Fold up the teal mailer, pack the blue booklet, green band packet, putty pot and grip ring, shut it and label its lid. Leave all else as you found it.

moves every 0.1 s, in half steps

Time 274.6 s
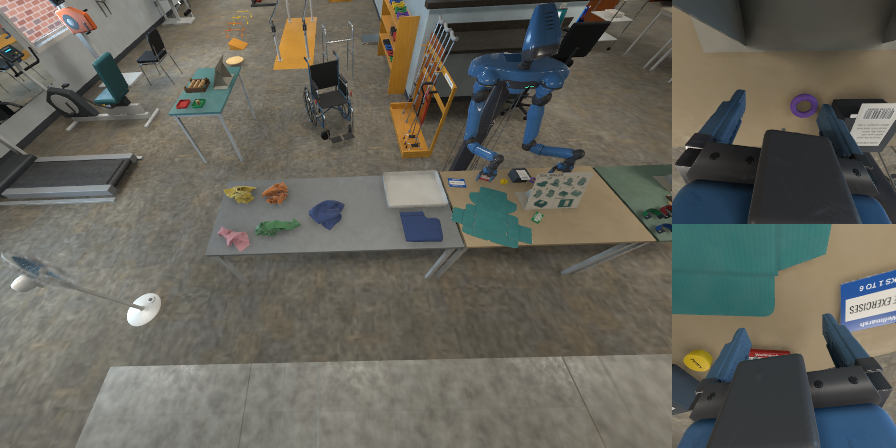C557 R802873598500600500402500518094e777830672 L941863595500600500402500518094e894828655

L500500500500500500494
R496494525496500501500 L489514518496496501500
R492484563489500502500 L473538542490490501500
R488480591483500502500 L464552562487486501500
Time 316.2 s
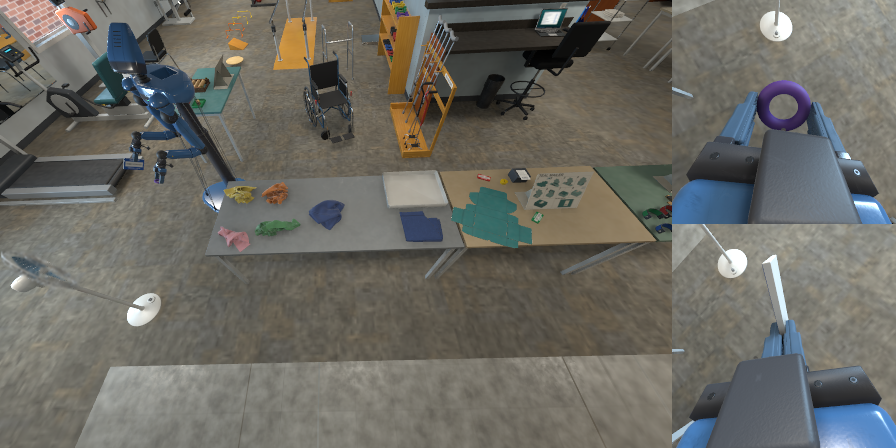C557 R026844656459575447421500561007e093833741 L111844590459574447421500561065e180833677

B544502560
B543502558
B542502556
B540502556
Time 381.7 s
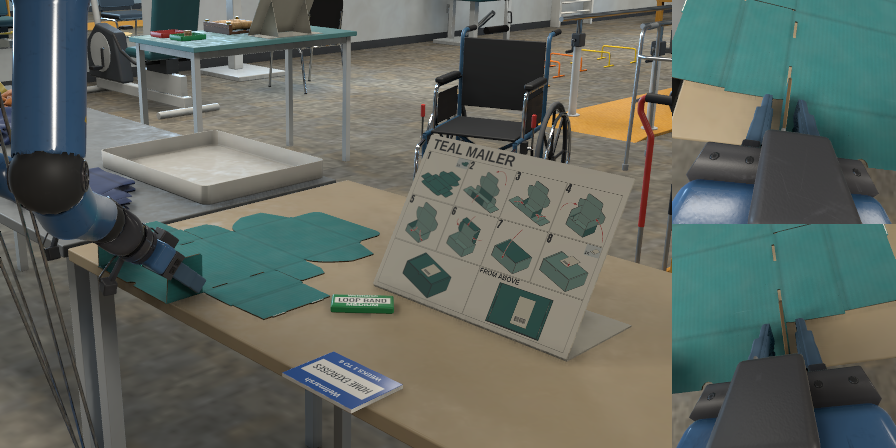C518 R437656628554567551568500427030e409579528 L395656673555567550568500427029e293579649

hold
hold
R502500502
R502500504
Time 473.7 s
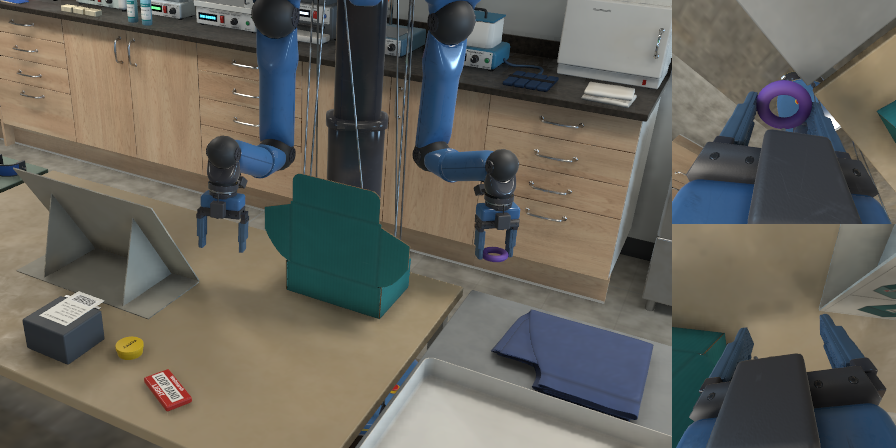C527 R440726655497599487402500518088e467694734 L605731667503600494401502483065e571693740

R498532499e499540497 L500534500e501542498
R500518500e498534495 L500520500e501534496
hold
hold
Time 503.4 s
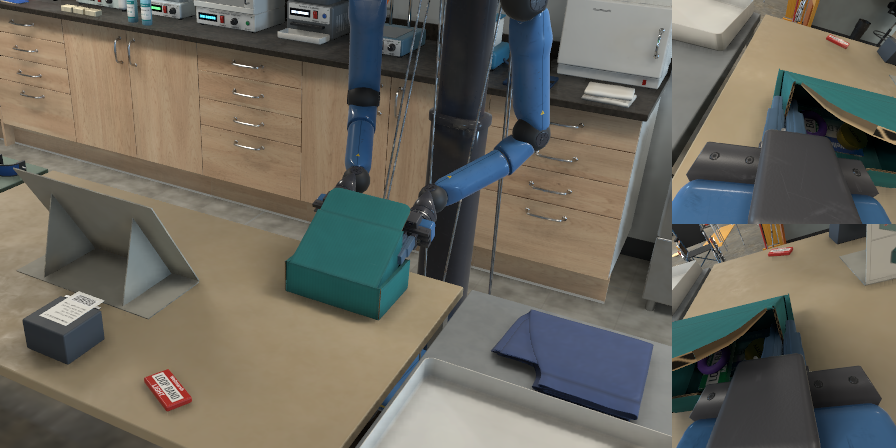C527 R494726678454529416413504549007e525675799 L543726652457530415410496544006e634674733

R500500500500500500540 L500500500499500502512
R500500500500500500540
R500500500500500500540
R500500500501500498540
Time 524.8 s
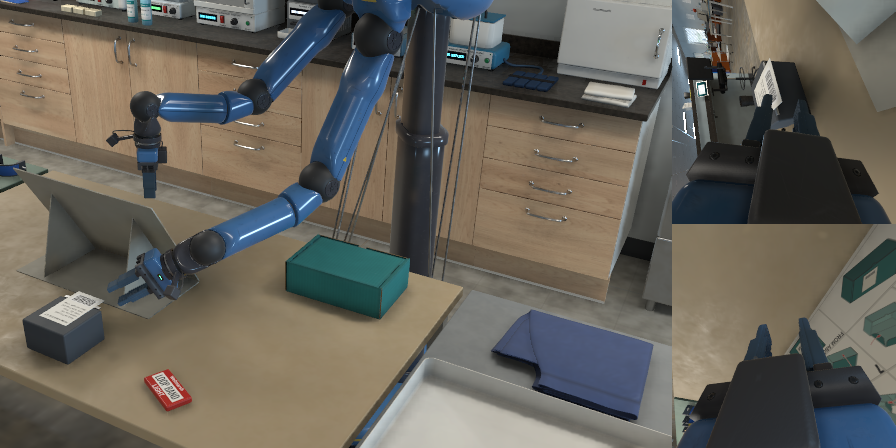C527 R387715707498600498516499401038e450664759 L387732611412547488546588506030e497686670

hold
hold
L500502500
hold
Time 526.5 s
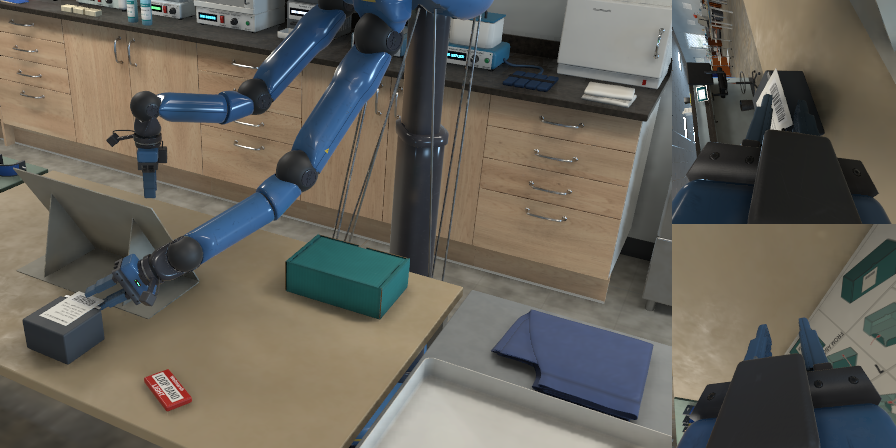C527 R387715707498600498516499401038e450664759 L375734610412547490547588505030e484676662

hold
hold
hold
L500510500503500499500
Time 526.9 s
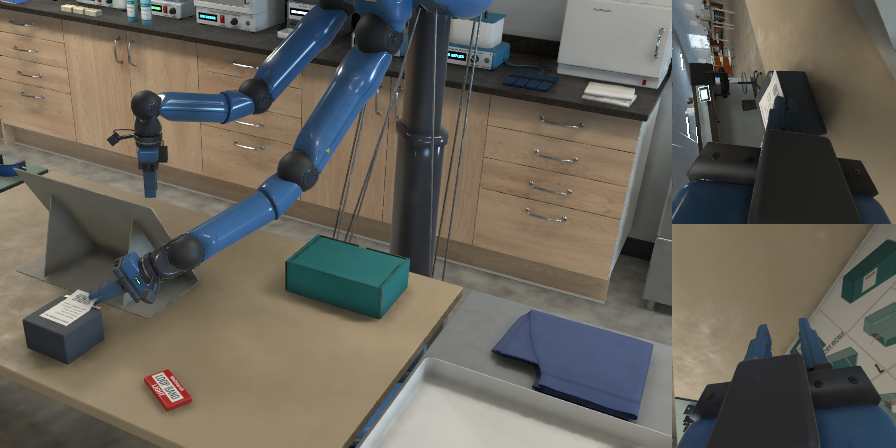C527 R388714708498600498516499401038e450663759 L375733610412546490546589504003e485677662

hold
hold
L500508500
L501498498
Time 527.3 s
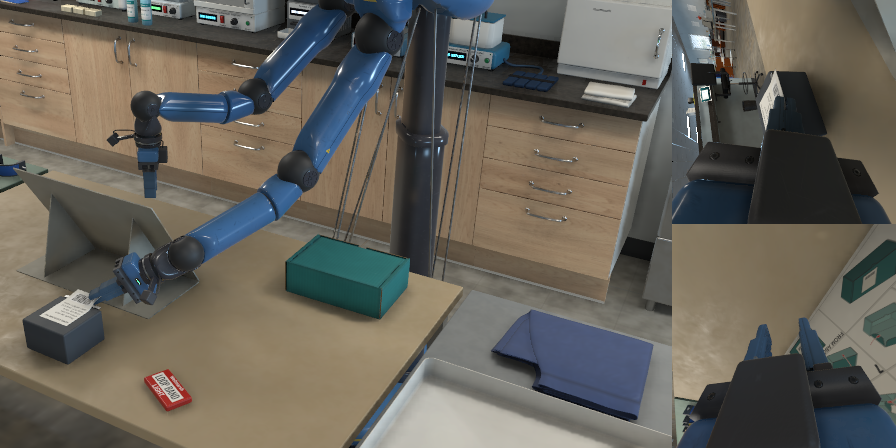C527 R388715707498600498516499401038e450664759 L375733610411545491545589505002e485677662

L501484498
L501476498
L501474496
L500456489
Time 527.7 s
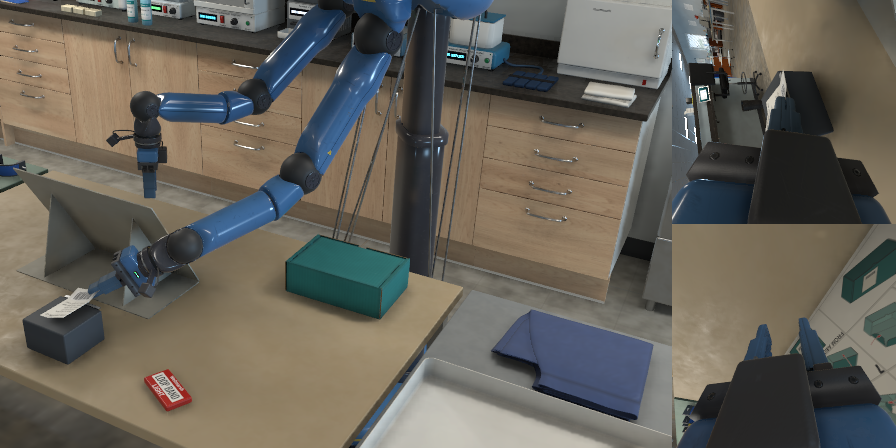C527 R387715707498600498516499401038e450664759 L375729610412546491546589505000e487679664

L501444485
L502440482
L505444480
L502464488
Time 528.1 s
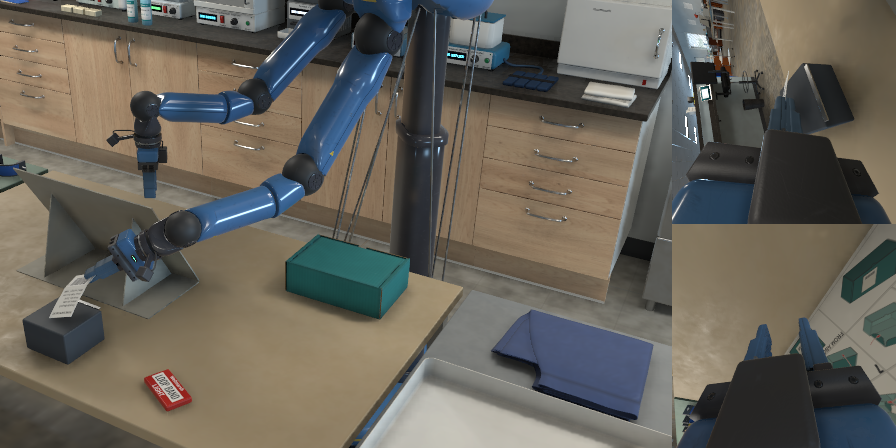C527 R387715707498600498516499401038e450664759 L376716606412547490547588505000e488679663

hold
hold
L500500500
L508498501
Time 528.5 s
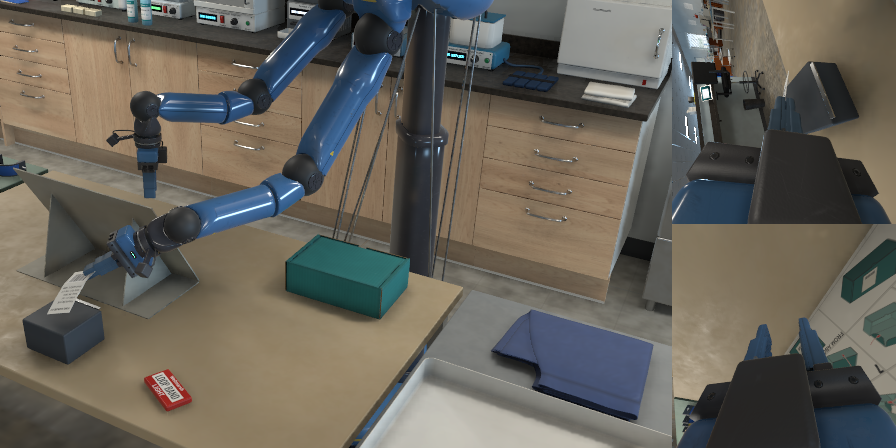C527 R387715707498600498516499401038e450664759 L376715605412547491547588505000e488679663

L547494498
L591492496
L612490495
L613488500
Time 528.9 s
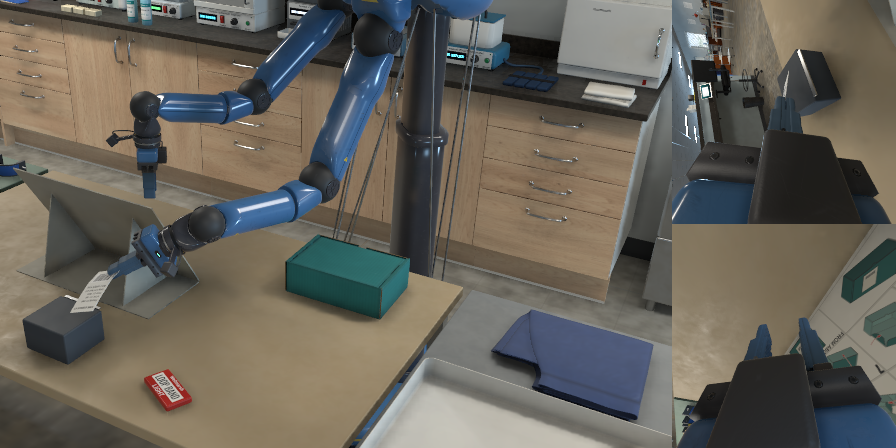C527 R387715707498600498516499401038e450664759 L392713605412547490547588505000e499686668

L610490507
L609492515
L606492523
L599492527
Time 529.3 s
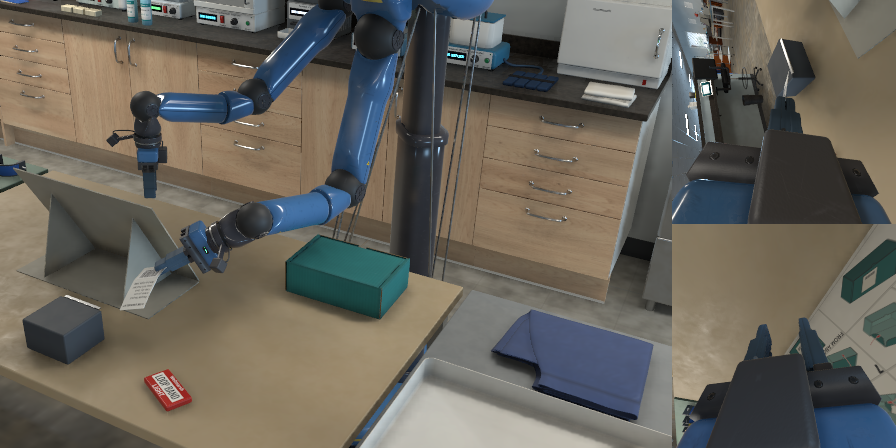C527 R387715707498600498516499401038e450663759 L416711607412547490547588505000e514693678

L562496518
L521498505
hold
hold
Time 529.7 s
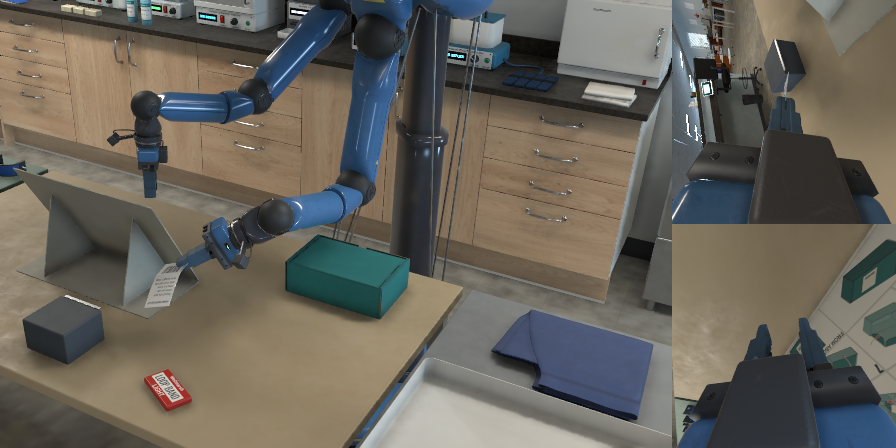C527 R388714707498600498516499401038e450664759 L424710610412547490547588505000e518694682

hold
hold
B497501503
B489502513
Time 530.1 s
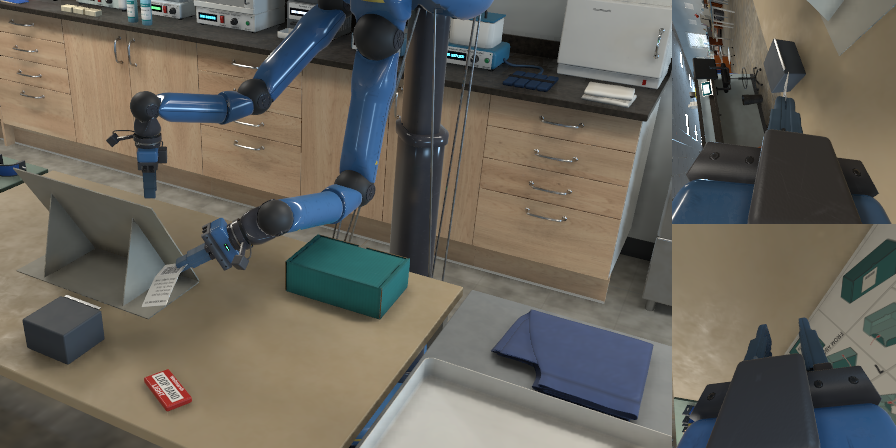C527 R388715707498600498516499401038e451664758 L424711609412547490547588505000e519694682

B477503527
B465505541
B455506553
B447506563
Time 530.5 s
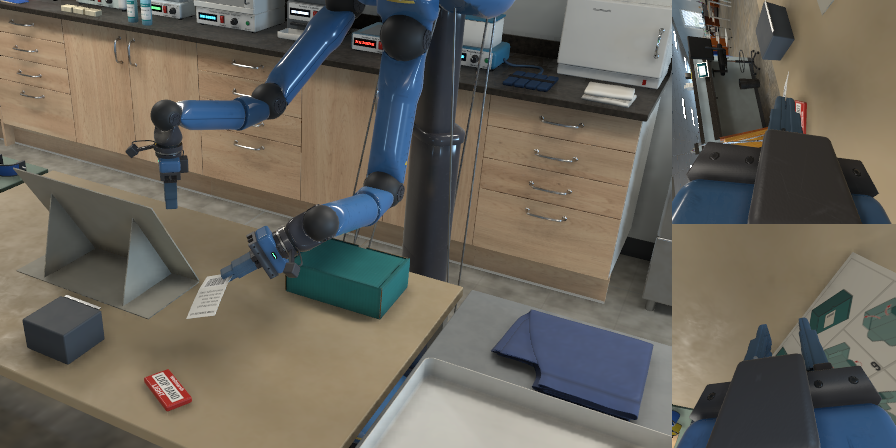C527 R408715691499600498528499404038e465663750 L455711598414547480546588511000e542694682

B442506569
B440507571
B440506571
B443506568
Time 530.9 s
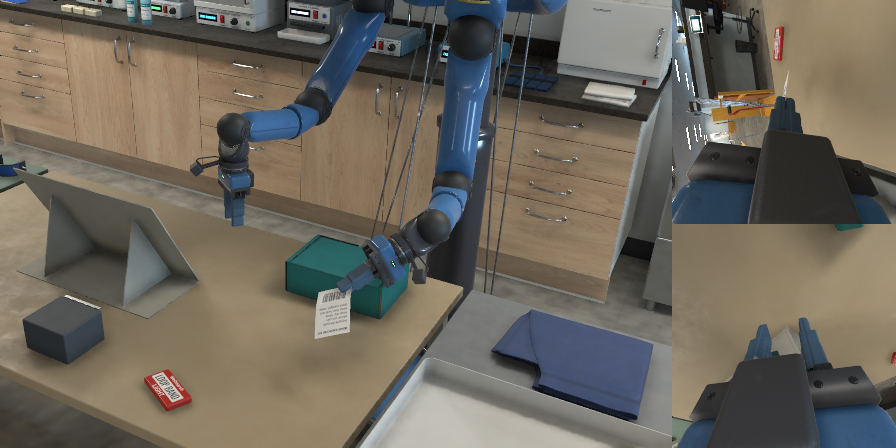C527 R451715669498600498547499412038e493663739 L518711589420547462542588520000e583694688

B448506563
B456505554
B465504542
B476504529
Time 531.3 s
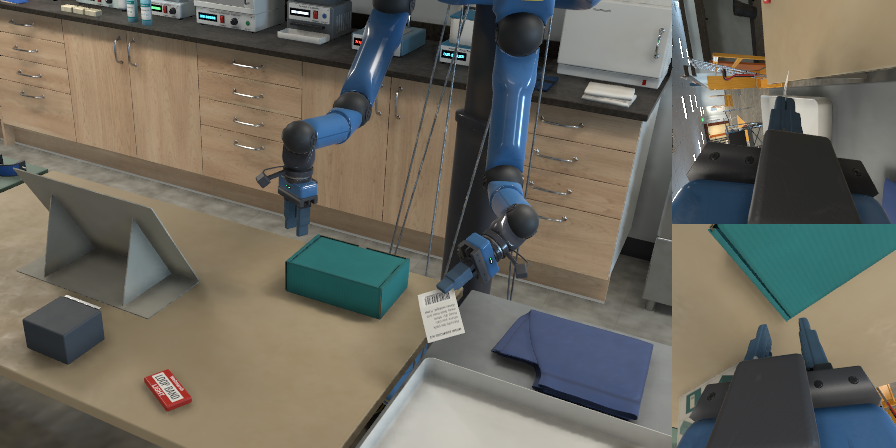C527 R484714660498600498560499420038e517664735 L562710591427546450538589526000e613694700

B489502514
hold
hold
hold
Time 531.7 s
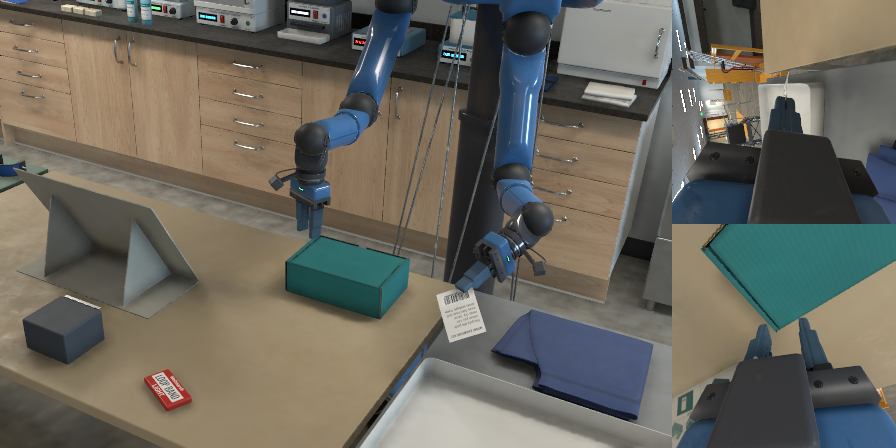C527 R491714659499600497563499423038e520664734 L572710592429547448538588528000e617694702

hold
hold
hold
hold
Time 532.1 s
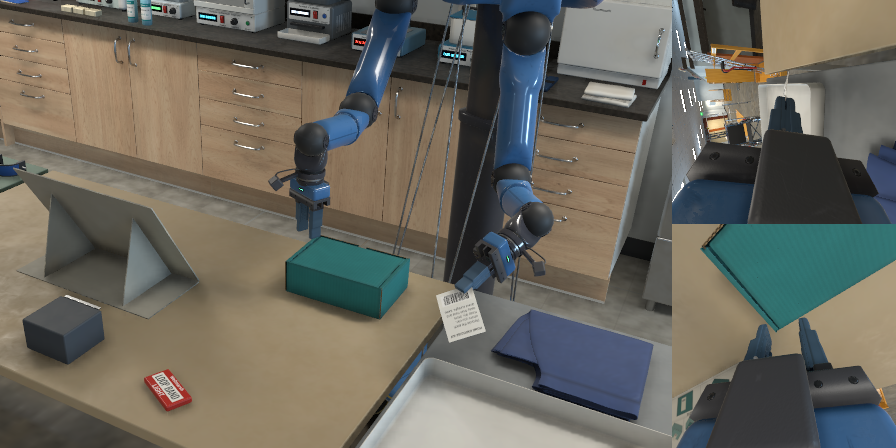C527 R492714659499600497563499423038e520664734 L572710592429547448538588528000e617694702

hold
R488502511500502500500 L468500537500506500500
R481500523500504500500 L442498575500512500500
R486498521 L433494593500516500500
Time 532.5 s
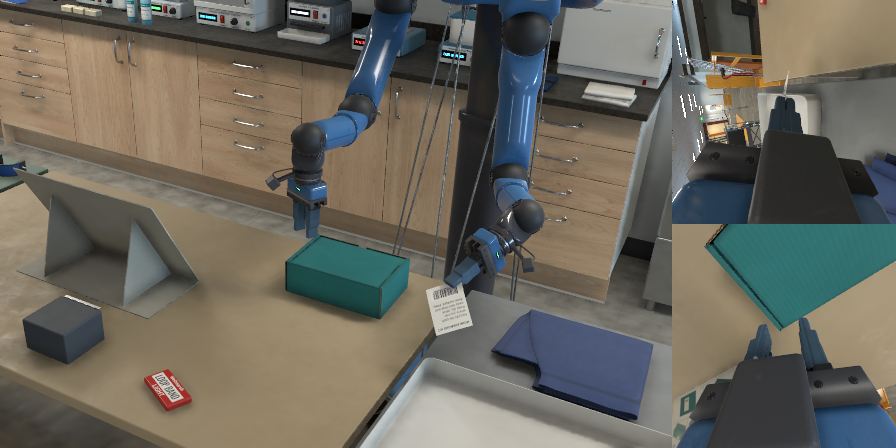C527 R490715660499600498562499422038e519665736 L567711597427547450539588527000e617695708

L433492593500516500500
L432496590500516500500
L433498589500516500500
L433498587500516500500
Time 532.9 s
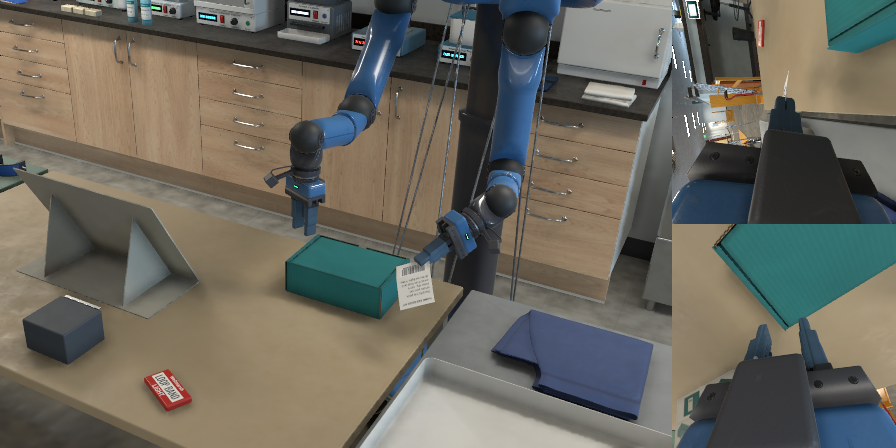C527 R489715662499600497562499421038e519666737 L550709620422547460542588521000e618696719

L433496587500516500500
L432496590500518500500
L434496591500516500500
L434496591500516500500
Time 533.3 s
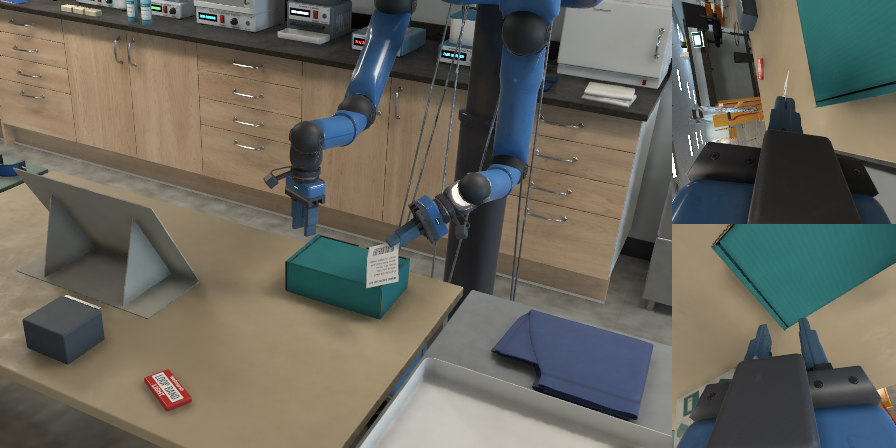C527 R489715662499600498562499421038e519666737 L537709637418548468545588517000e621696727

L433496589502516501500
L433496589502516501500
L433496589500516500500
L434496589500516500500
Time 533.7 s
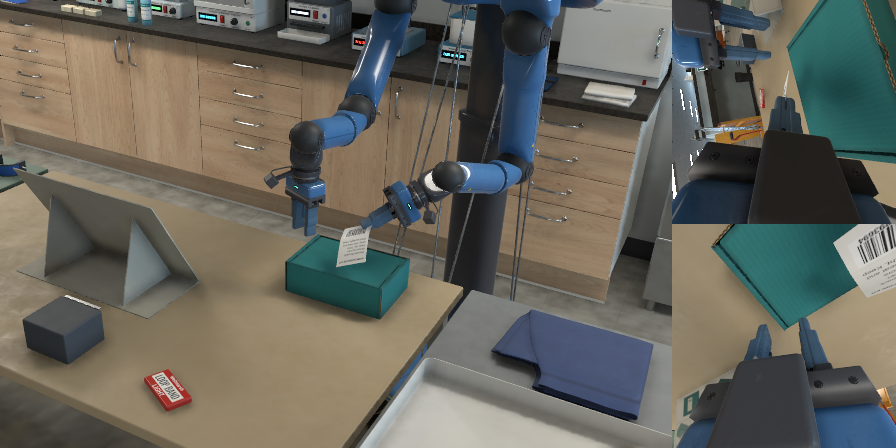C527 R489715662499600498562499421038e519666737 L521708659415548479547588511000e625696728

L439496582500516500500
R500498500 L462498552
L487500519502504501500
hold
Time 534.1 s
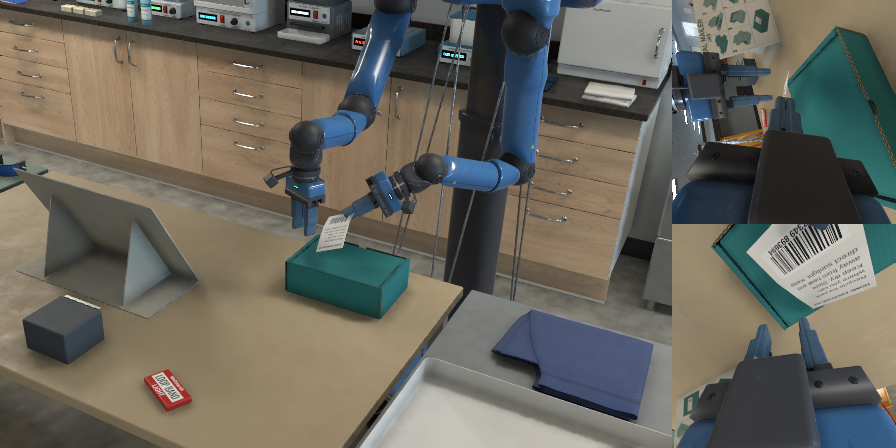C527 R488714662499600497562499421038e519665737 L512708671414548485548587508000e626696727

hold
hold
hold
L502520494
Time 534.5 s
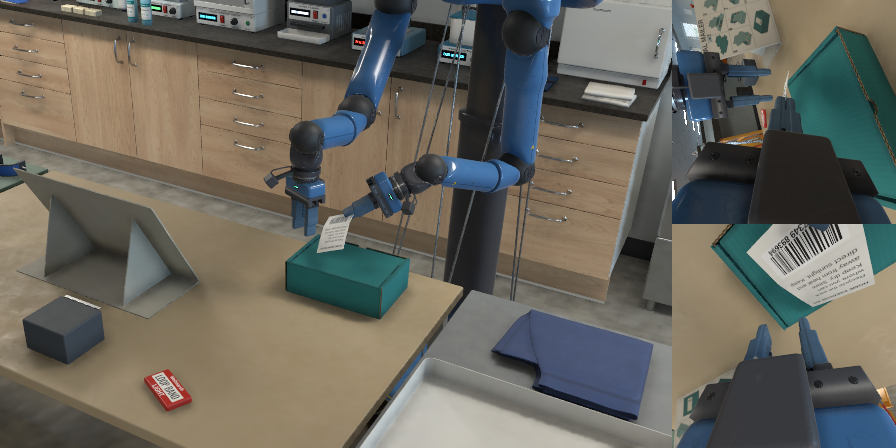C527 R489715661499600498562499421038e519665737 L512708671414548486548588508000e625696727

R504500499 L508542490
R521506488 L513550494500498500500
R542512477 L516548497
R550514473500498500500 L518544502
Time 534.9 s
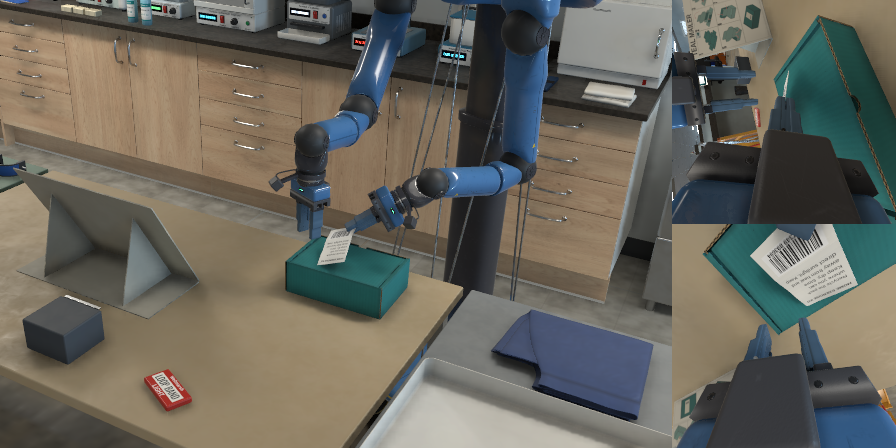C527 R492716660499600498562499421038e521665735 L514717669414548485548587509000e627696729

R552514474 L518538504
R549514475 L515532505
R542516477 L511528504
R532522482 L509528503
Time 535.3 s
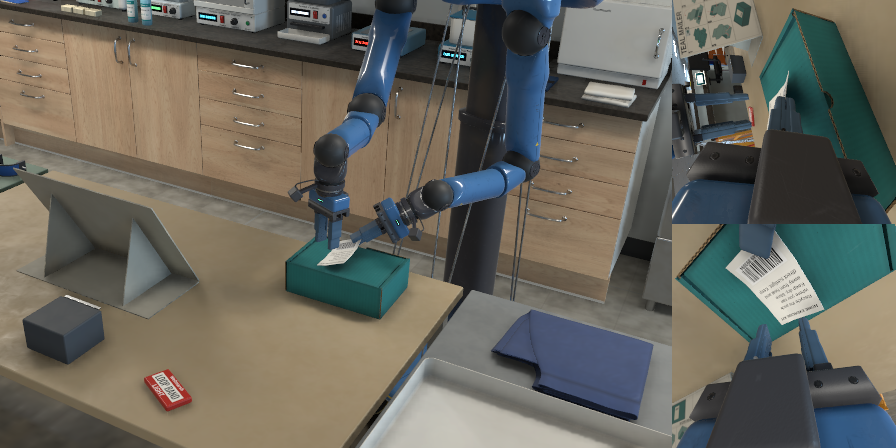C527 R504719653499600498563499422038e526663732 L518725670414548485548588509000e630695731

R521530488 L508524503
R511536493500498500500 L506514502
R503538499
R500534500
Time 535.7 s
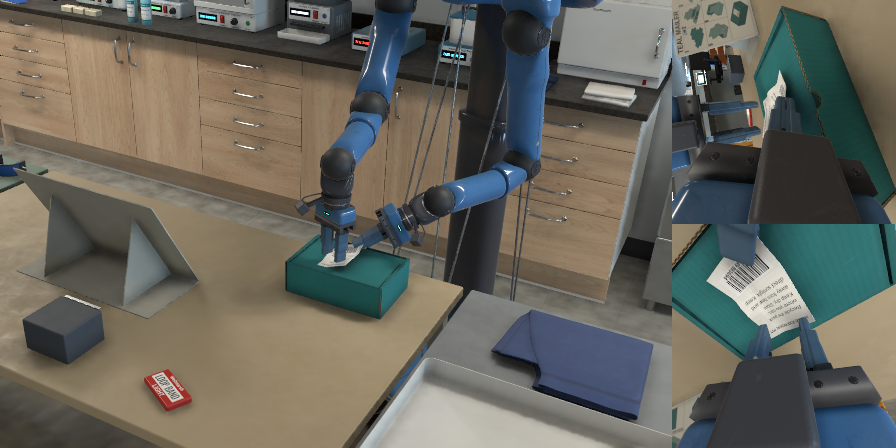C527 R507727652499600498563499423038e527661730 L519728670413548485547588508000e630695732

R500530500
R500524500
R499520502
R497520501
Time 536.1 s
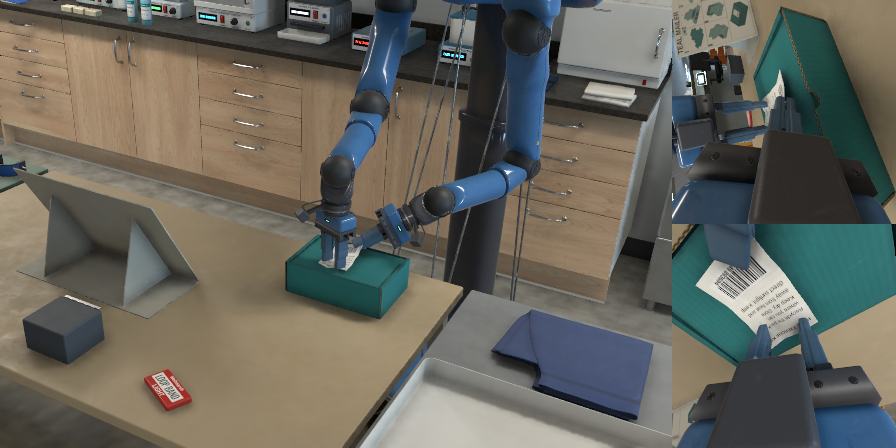C527 R507731652499600497563499423038e527660730 L519728671413547485547588508001e630695731

hold
hold
hold
L499500502499500497512
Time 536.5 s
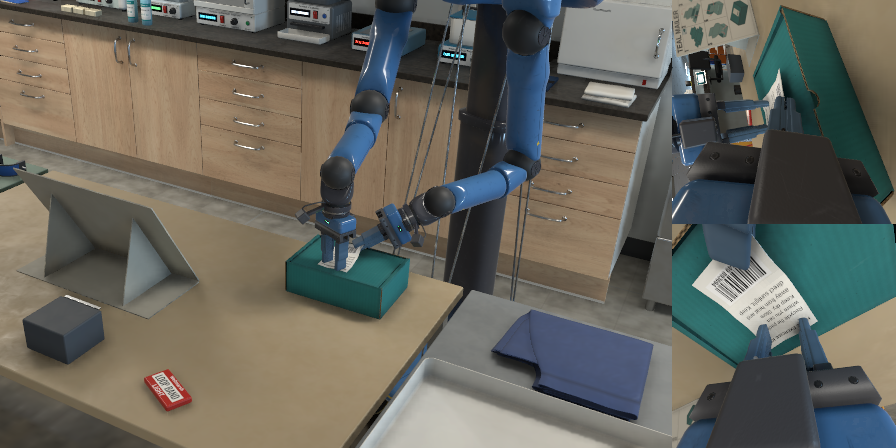C527 R507731652499600497563498423038e527660730 L519729670413547484547588509001e630695732

L500496500
L506496502
L511496504
L518496504
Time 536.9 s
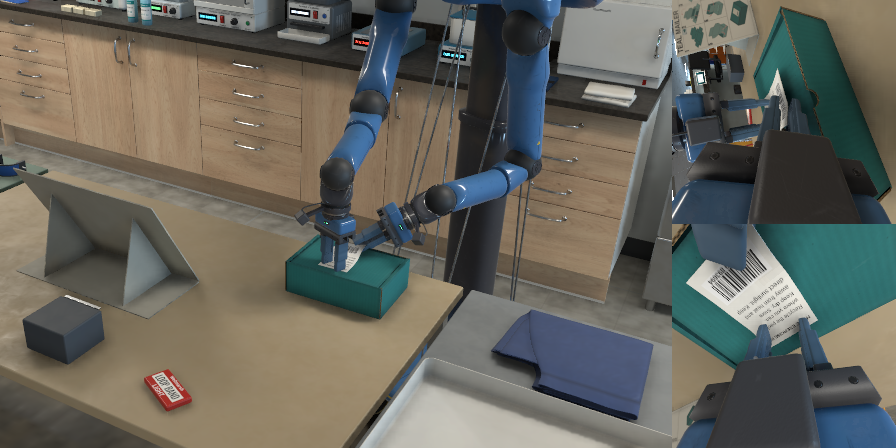C527 R507732652499600498563499423038e527660729 L520728671414548484547588508013e631695732

L524496504
L527498503
L530498504
L534486506
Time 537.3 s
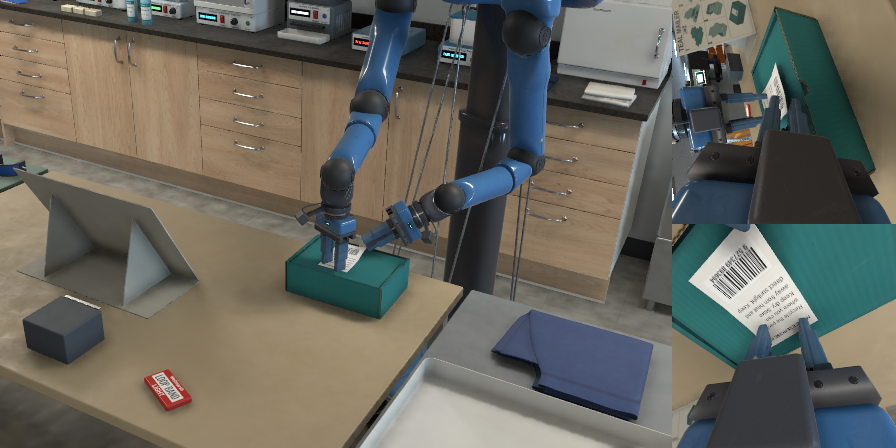C527 R507732652499600497563499423038e527660729 L526727672414548484548588508013e634694737

R499504502 L535474510
R500496506 L515458522
R504486512 L495452532
R512488526 L491468525
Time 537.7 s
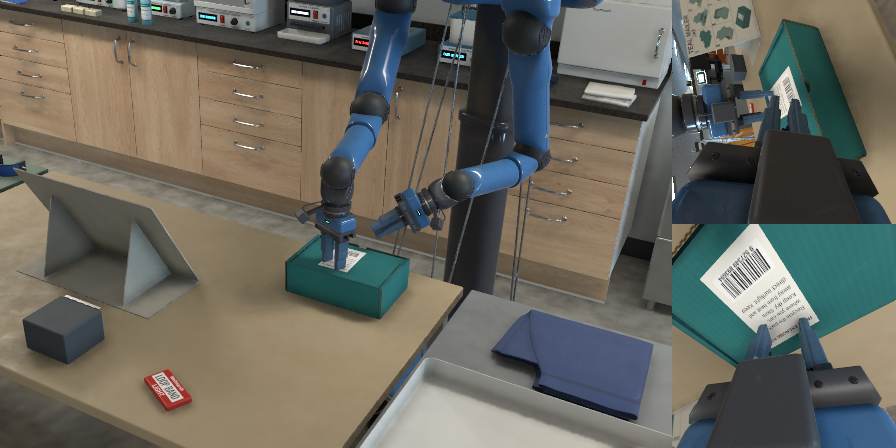C527 R507731653499600498563499423038e527662731 L530719676414549484548587508013e639692741

R517498536
R513512528 L499498502
R507518511
hold
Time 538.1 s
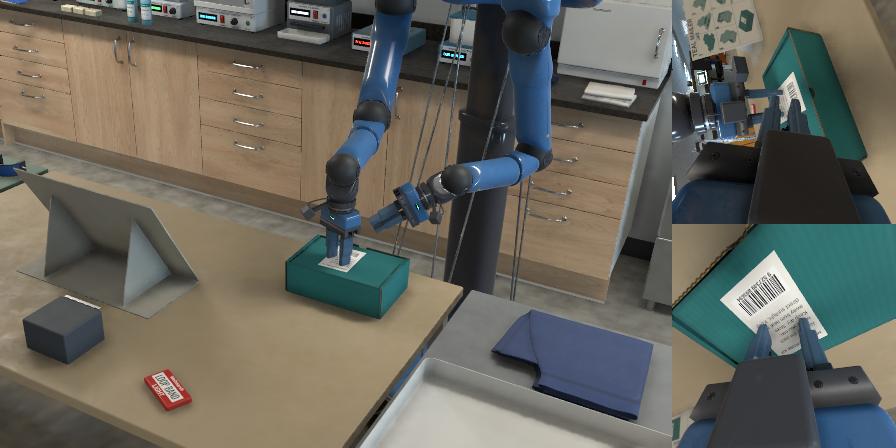C527 R510732658499600498563499423038e529669737 L530717678414548484548588508013e640692741

R500506500 L499500497
hold
R499504502
R502496505
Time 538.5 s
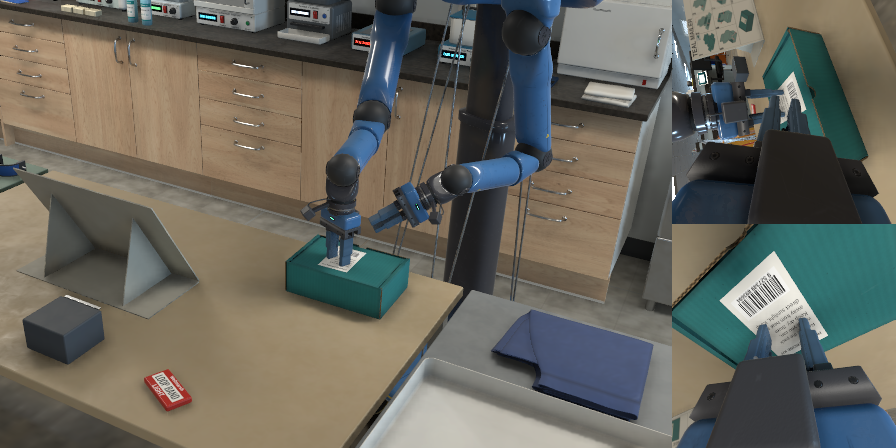C527 R510732658499600497563499423038e529669737 L530718678414548484548588508013e639692740

R504486512
R511488523
R516498533
R513512528
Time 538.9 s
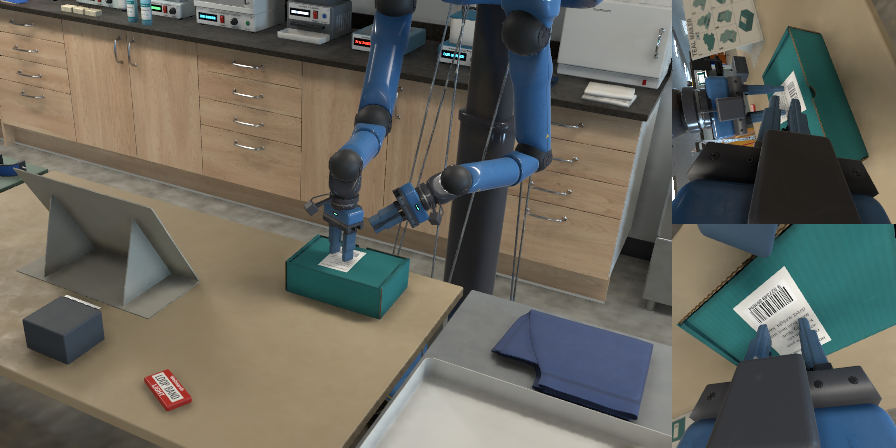C527 R512731663499600498563499423038e531674742 L530718677414548484548588508013e639692740

R507518511
R502514501
hold
hold
R500504500
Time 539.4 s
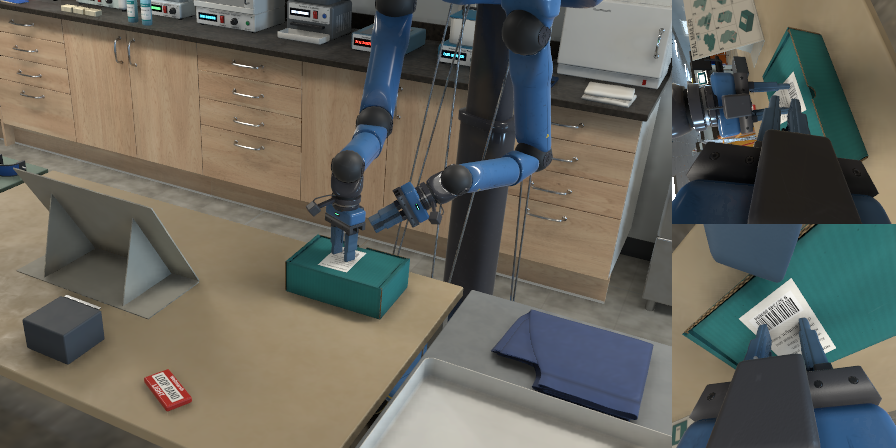C527 R512733664499600497563499422038e531675743 L530717678414548484548588508013e639692740

R502496505
R505486510
R511488523
R518498534
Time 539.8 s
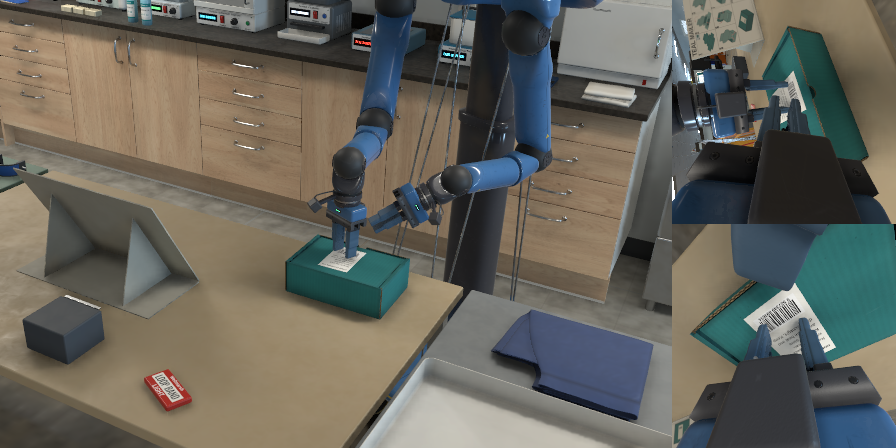C527 R514731667499600498563499423038e532678746 L530718677414548484548587508013e639692740

R513512528
R504518512
hold
hold
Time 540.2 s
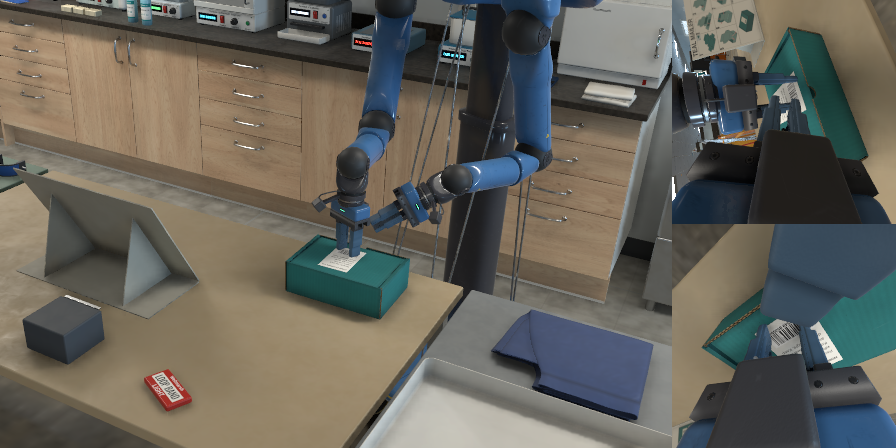C527 R515733670499600497563499423038e533680749 L530717678414548484548588508013e639692740

hold
hold
hold
R496478501500500500500
R489448507497500501500
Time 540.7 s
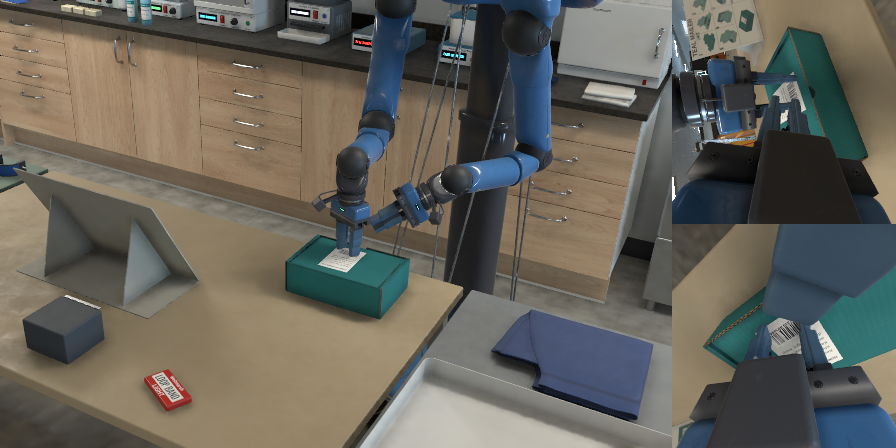C527 R515731671499600497563499423038e533680750 L530718678414548484548588508013e639692740

R472436518495500502500
R455442531492500504500
R439446540488500504500
R428448547487500506500
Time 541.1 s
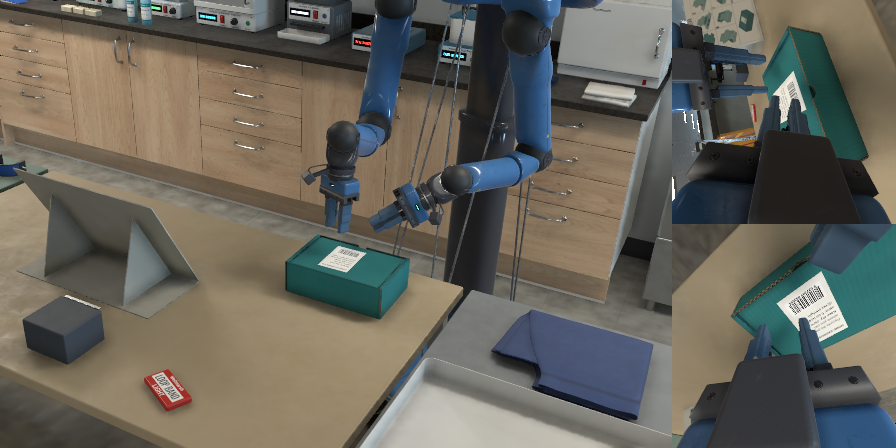C527 R508719675497600492563496423038e531683755 L530718677414548484548588508013e639692740

R425450550487500508500
R430456547487500508500
R456474529
R486490510
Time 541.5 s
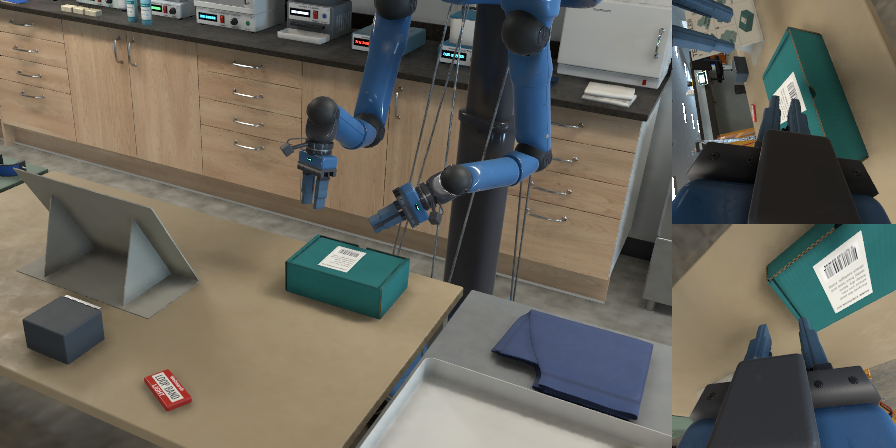C527 R492709686492598482564491423038e527686762 L529718678414548484548588508013e639692740

R500498500500500500500
hold
L503494499500500500540
L513470494500500500540
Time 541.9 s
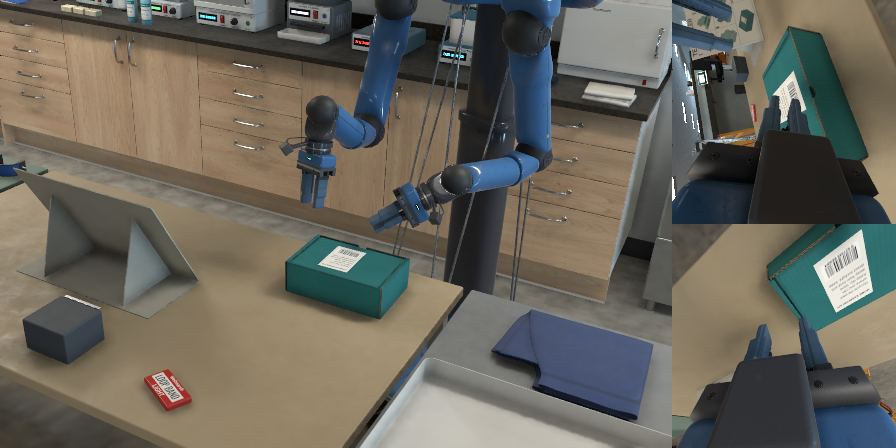C527 R492709686492598482564491424038e527686762 L530717677414548484548588508013e639692741

R500500500 L525444490500500500540
L530434487500500500540
L528438487501500498527
L518462491
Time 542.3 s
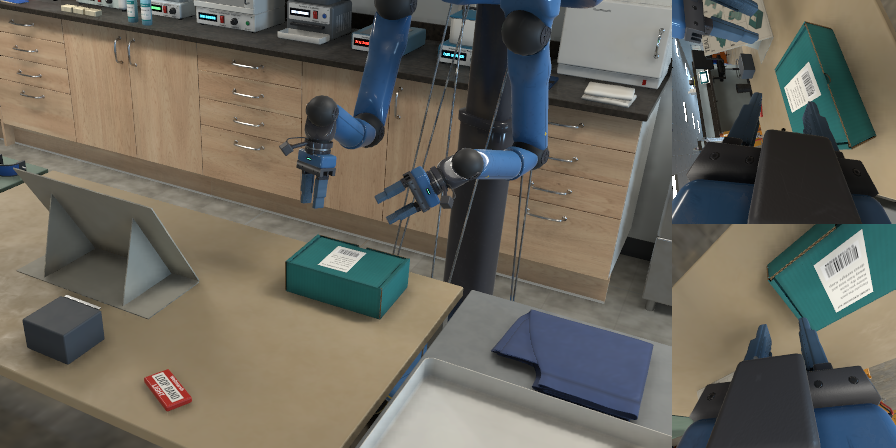C527 R492709686492598482564491423038e527686762 L535706675414548484548587508055e637691743

hold
hold
hold
hold
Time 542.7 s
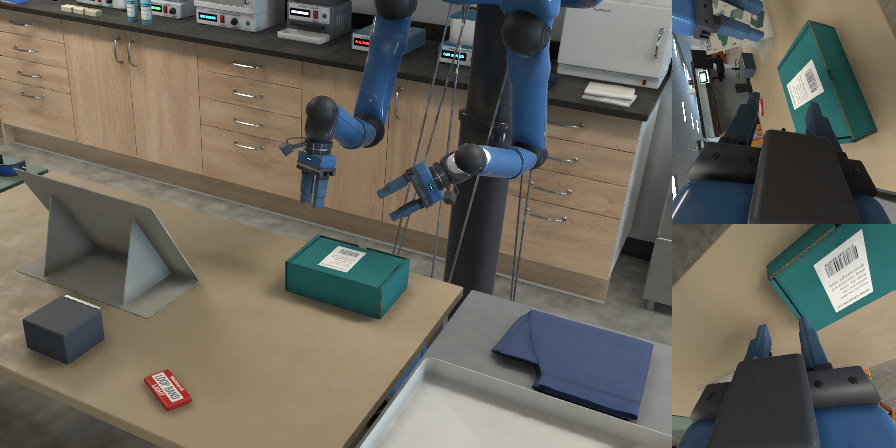C527 R492709686492598482564491423038e527686762 L536703674414549484548587508060e637692743

hold
hold
hold
hold
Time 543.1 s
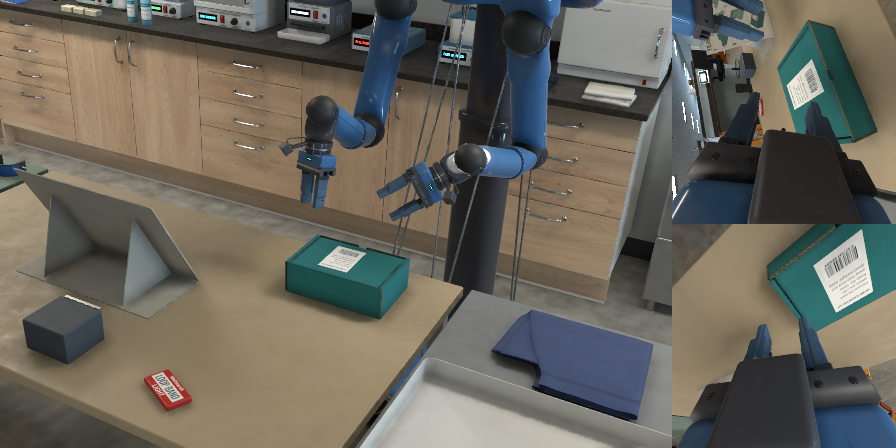C527 R492709686492598482564491423038e527686762 L536703674414549484548587508060e637692743

hold
hold
L500498500
done
